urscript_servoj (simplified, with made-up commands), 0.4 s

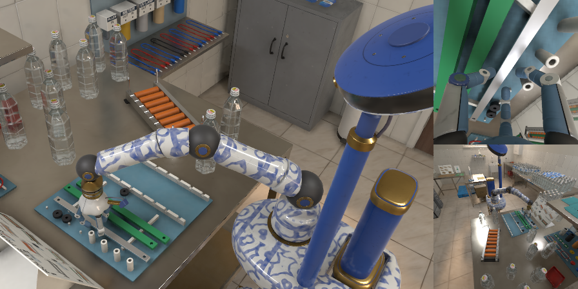R joints -30 59 11 56 -10 65 -51, 564 353 45, 0 0 -100, -1 100 0, 40, tips 0 -29 146, 24 14 145, -24 14 146. Torso joints 577. Base. Camera -168 937 1200, 37 -65 -66, -82 -56 9
servoj([-0.5181, 1.0331, 0.1945, 0.9837, -0.1777, 1.1391, -0.8884])
rq_move(183)
set_thumb([0.000, -0.029, 0.146])
set_index([0.024, 0.014, 0.145])
set_middle([-0.024, 0.014, 0.146])
set_torso([0.577])
set_base([0.000, 0.000, 0.0000])

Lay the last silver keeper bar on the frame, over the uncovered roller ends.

servoj([-0.5185, 1.0526, 0.1927, 0.9899, -0.1806, 1.1113, -0.8866])
rq_move(178)
set_thumb([0.000, -0.030, 0.147])
set_index([0.025, 0.015, 0.146])
set_middle([-0.026, 0.014, 0.147])
set_base([0.000, 0.000, 0.0002])
